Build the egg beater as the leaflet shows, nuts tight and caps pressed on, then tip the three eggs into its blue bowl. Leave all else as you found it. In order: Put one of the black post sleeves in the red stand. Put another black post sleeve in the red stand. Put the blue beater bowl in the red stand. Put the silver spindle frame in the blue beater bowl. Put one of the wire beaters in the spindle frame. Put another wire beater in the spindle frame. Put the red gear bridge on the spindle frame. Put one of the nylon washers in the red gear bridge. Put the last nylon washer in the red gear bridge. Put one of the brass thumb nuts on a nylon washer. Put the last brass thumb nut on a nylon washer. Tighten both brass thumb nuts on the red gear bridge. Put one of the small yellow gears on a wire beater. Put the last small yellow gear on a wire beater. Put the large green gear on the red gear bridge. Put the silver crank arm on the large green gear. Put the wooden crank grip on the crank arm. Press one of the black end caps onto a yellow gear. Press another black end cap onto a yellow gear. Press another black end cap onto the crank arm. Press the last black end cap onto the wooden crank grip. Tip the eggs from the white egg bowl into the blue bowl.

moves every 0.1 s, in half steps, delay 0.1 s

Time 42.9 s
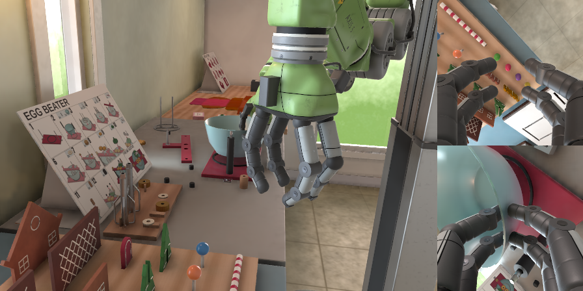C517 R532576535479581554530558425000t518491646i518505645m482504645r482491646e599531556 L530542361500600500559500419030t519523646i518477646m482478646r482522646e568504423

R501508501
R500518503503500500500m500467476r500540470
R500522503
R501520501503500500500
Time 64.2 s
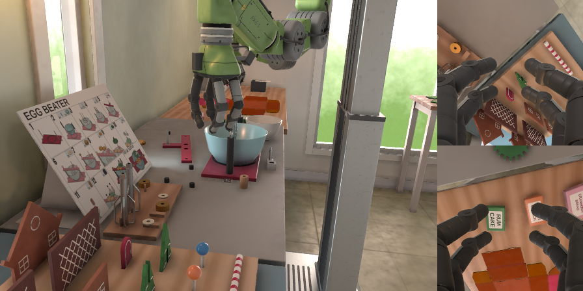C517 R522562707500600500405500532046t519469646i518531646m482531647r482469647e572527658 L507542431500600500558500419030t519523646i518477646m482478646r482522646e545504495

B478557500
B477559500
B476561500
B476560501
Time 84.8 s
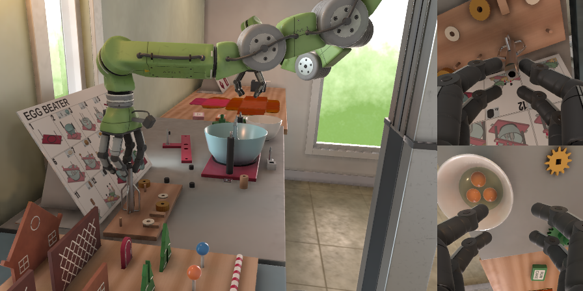C517 R537561637500600500405500532046t519469646i518531646m482531647r482469647e588527586 L453578461500600500453500412016t518516647i518484647m482483646r482516647e530507466

Lt500495500i500505500m500505500r500495500
Lt500497500i500505500m500505500r500495500
Lt500500499i500500499m500505500r500495500
Li500500499m500505500r500495500
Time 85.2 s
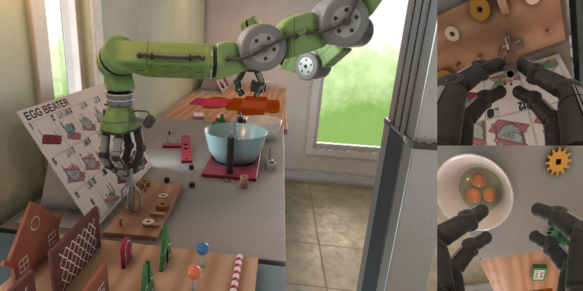C517 R537561637500600500405500532046t519469646i518531646m482531647r482469647e588527586 L453578461500600500453500412011t518513647i518487647m482489647r482510647e530506466

Lm500505500r500495500
Lm500505500r500496500
Lt500489495i500516493m500514492r500485492
Lt500478490i500531484m500528482r500471481
Lt500471483i500540473m500537471r500462470
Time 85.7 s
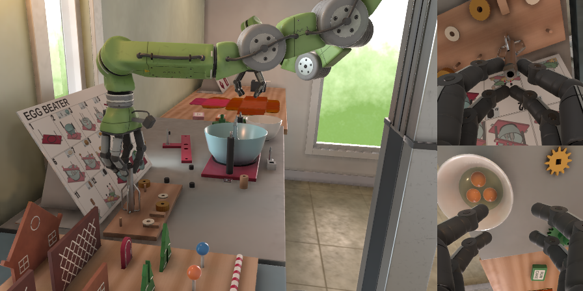C517 R537561637500600500405500532046t519469646i518531646m482531647r482469647e588527586 L453578461500600500453500412010t518513646i518487646m482494647r482506647e530507466

Lt500472484i500538475m500536473r500464472
L503488500i500539474r500464472
L503470500
L506458503500502500500
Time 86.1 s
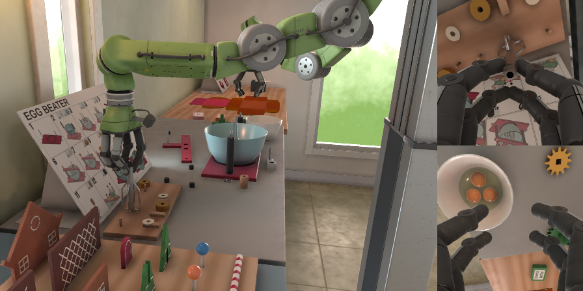C517 R537561637500600500405500532046t519469646i518531646m482531647r482469647e588527586 L453576461500600500453500412007t518511646i518488646m482495645r482504645e530506466

L509456508500506500500
L526460525500514500500
L542460549500526500500
L561458570500540500500
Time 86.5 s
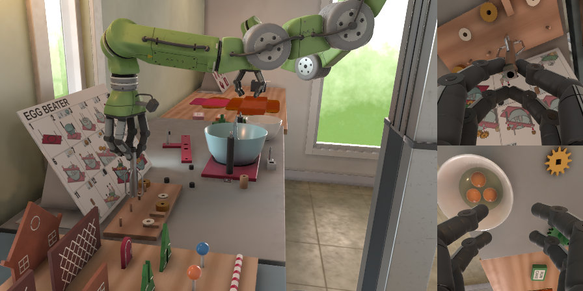C517 R537561637500600500405500532046t519469646i518531646m482531647r482469647e588527586 L456568465499600500447500415007t518511646i518488646m482495645r482504645e533506467

L571452585499552499500
L576448592500560497500
L575446594500566497500
L571444595501572499500
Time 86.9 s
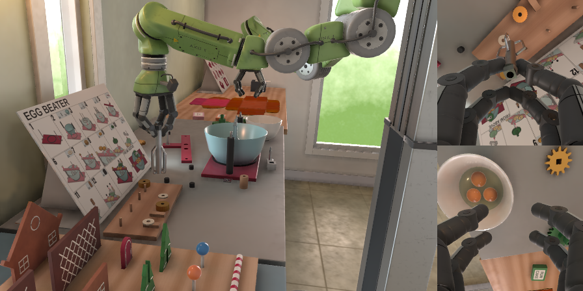C517 R537562637500600500405500532046t519469646i518531646m482531647r482469647e588527586 L470558482499600500420499441007t518511646i518488646m482495645r482504645e545508474

L565442596501576499500
L562442596500580497500
L561442600500582497500
L561448603500582497500
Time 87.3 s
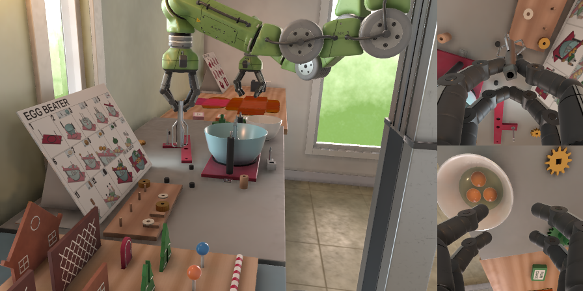C517 R537562637500600500405500532046t519469646i518531646m482531647r482469647e588527586 L483546502499600500400499491007t518511646i518488646m482495645r482504645e555503480

L564456605500582497500
L567466605501580499500e519486536
L570474605501578499500e519496536
L574482604501576499500e519498536
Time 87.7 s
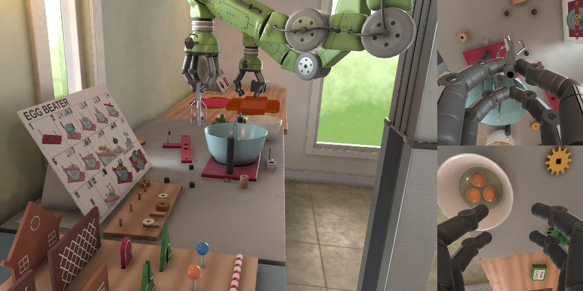C517 R537562637500600500405500532046t519469646i518531646m482531647r482469647e588527586 L496538525499600500412500547007t518511646i518488646m482495645r482504645e560497487

L578488602501574499500e520496537
L579494600501568499500e520496537
L581496599501564499500e519492539
L580500596501556499500e518494540
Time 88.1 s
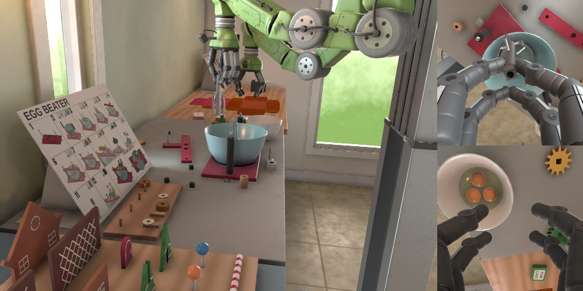C517 R537562637500600500405500532046t519469646i518531646m482531647r482469647e588527586 L512536546500600499447501585007t518511646i518488646m482495645r482504645e565497494

L579504595503548500500e517498542
L568506580503534500500e515498537
L551508559503516500500e510500531
L533506535
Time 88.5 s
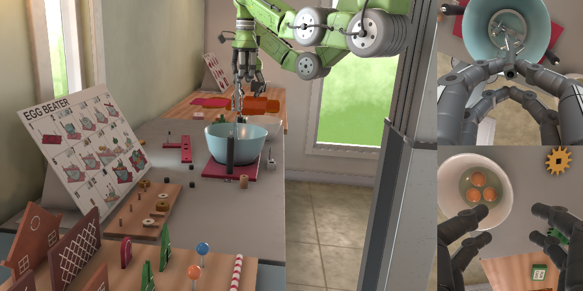C517 R537562637500600500405500532046t519469646i518531646m482531647r482469647e588527586 L527537565500600499475500597007t518511646i518488646m482495645r482504645e569495503

L515504513501500499500
hold
hold
hold
